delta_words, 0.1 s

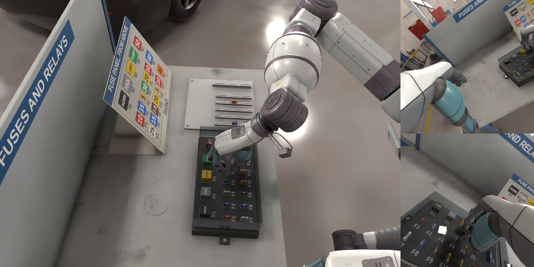R 93 792 525, 0 100 0, -100 0 6, 9, tips 21 44 153, 33 73 155, 10 74 154. L 244 617 155, 0 100 0, 100 0 -4, 119, tips 22 14 152, 30 -130 154, 6 -130 154. Camera 905, 1 77 63, 100 -1 0

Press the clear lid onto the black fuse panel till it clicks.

R right 1 down 5 near 1 tipaway 0 close 9t504534485i497481492m498484492 L right 0
